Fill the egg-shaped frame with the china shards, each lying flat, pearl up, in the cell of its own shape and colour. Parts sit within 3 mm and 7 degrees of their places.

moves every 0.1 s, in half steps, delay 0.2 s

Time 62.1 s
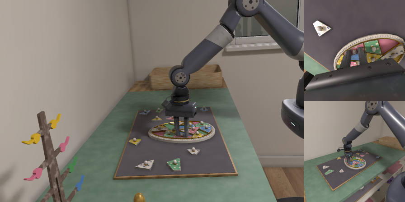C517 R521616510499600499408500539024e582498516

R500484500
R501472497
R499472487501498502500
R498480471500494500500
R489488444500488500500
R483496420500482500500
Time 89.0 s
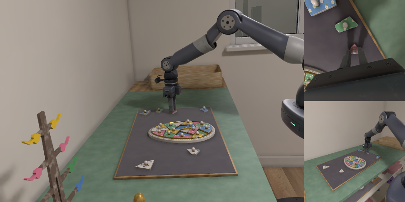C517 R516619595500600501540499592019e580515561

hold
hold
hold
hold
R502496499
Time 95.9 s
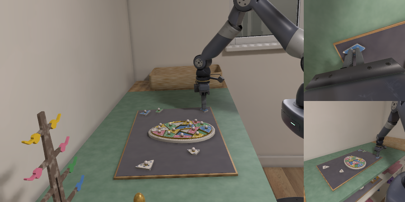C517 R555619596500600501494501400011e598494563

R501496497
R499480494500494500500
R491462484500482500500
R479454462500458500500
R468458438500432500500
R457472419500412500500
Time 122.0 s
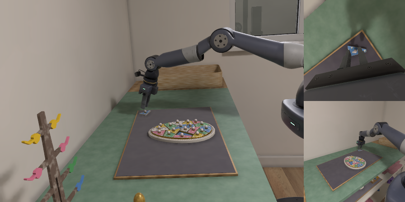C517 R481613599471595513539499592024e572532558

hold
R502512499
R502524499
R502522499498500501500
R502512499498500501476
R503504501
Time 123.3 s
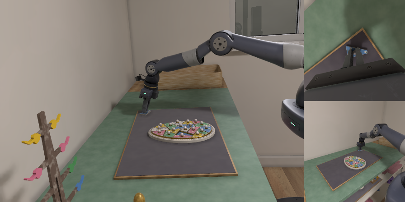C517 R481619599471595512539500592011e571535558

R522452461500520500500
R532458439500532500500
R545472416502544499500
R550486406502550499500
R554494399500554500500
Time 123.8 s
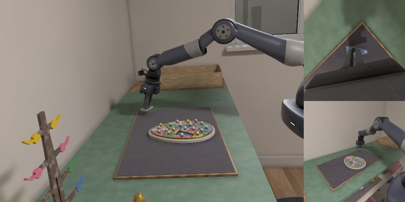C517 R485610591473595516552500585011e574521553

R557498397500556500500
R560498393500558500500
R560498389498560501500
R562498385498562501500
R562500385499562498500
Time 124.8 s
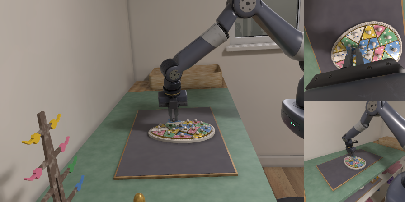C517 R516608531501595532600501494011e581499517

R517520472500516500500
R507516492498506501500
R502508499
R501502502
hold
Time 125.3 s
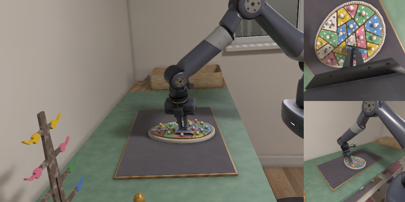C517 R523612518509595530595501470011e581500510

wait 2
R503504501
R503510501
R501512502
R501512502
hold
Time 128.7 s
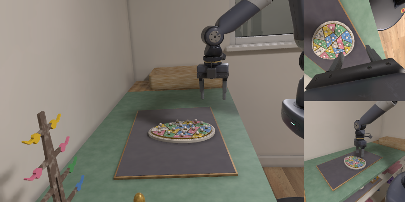C517 R553584517499600501595501469070e618470520

hold
hold
hold
hold
hold
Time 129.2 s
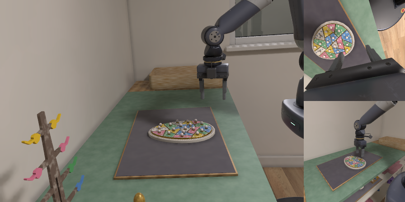C517 R553584517499600501595501469070e618470520

done
